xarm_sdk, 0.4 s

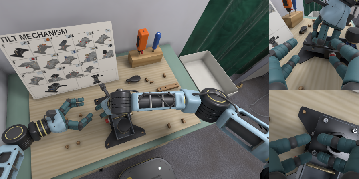R 507 147 72, 39 12 -91, 33 -94 2, 9, tips 19 -13 109, 19 13 109, -19 12 109, -19 -12 109. L 492 247 125, 24 -94 -22, -97 -25 -1, 59, tips 19 38 131, 19 -38 131, -19 -37 132, -19 38 131. Base. Camera 253 182 692, 42 -25 -87, -33 -94 11
right.set_servo_cartesian([506.6, 147.4, 71.7, 179.0, -24.0, 19.5])
right.set_gripper_position(72)
right.move_thumb(18.5, -12.9, 109.1)
right.move_index(18.6, 12.7, 109.2)
right.move_middle(-18.6, 12.1, 109.2)
right.move_ring(-18.6, -11.8, 109.1)
left.set_servo_cartesian([492.0, 247.2, 125.3, -178.1, -77.2, -77.6])
left.set_gripper_position(451)
left.move_thumb(18.8, 37.5, 131.2)
left.move_index(18.6, -38.0, 131.3)
left.move_middle(-18.6, -37.4, 131.6)
left.move_ring(-18.6, 38.1, 130.8)
base.move(0.0, 0.0, 0.0)

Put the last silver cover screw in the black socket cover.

right.set_servo_cartesian([507.2, 144.9, 83.9, 179.0, -24.1, 19.5])
right.set_gripper_position(95)
right.move_thumb(18.5, -13.6, 109.2)
right.move_index(18.6, 14.9, 109.2)
right.move_middle(-18.6, 14.8, 109.2)
right.move_ring(-18.6, -14.8, 109.2)
left.set_servo_cartesian([492.0, 247.4, 125.3, -178.1, -77.2, -77.5])
left.set_gripper_position(453)
left.move_thumb(18.8, 37.7, 131.2)
left.move_index(18.6, -38.5, 131.2)
left.move_middle(-18.6, -37.7, 131.6)
left.move_ring(-18.6, 38.3, 131.6)
base.move(0.0, -0.1, 0.0)
